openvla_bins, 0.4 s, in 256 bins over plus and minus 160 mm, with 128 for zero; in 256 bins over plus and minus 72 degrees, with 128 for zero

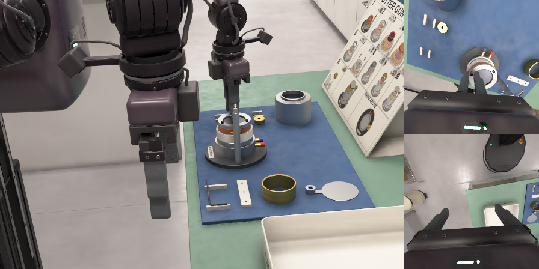R -42 50 713, 7 89 44, 4 -45 89, 110. L 67 -61 1379, 7 89 44, 33 40 -86, 12. Base. Camera 672, -7 -89 -44

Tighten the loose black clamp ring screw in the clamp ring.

128 128 128 128 128 128 255 128 128 128 122 52 90 28 128 128 128
